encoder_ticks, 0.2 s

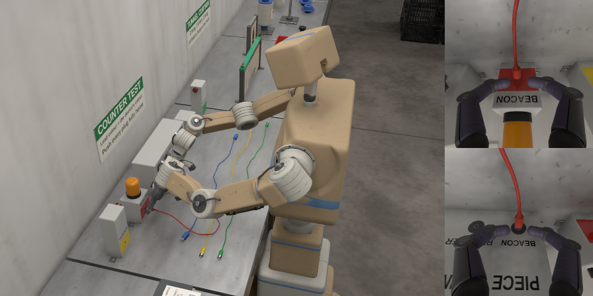R joints 54 -3 -43 47 -45 -65 -7, 565 -85 62, 41 0 -91, 0 100 0, 26, tips 0 -22 129, 0 21 130. L joints 52 0 -45 55 -48 -66 -1, 558 87 68, 45 -1 -90, -1 100 -2, 26, tips 0 22 130, 0 -21 131. Torso joints 578. Base. Camera -64 1260 1289, 22 -78 -59, -96 -27 -1
2666,2010,1554,2586,1539,1313,1963,26,0,-22,129,0,21,130,2644,2045,1537,2677,1497,1299,2035,26,0,22,130,0,-21,131,578,0,0,2048

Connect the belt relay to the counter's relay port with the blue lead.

2648,1998,1623,2645,1482,1204,2047,25,0,-21,130,0,21,130,2564,2113,1519,2904,1503,1186,2160,24,0,21,130,0,-20,131,578,0,0,2048
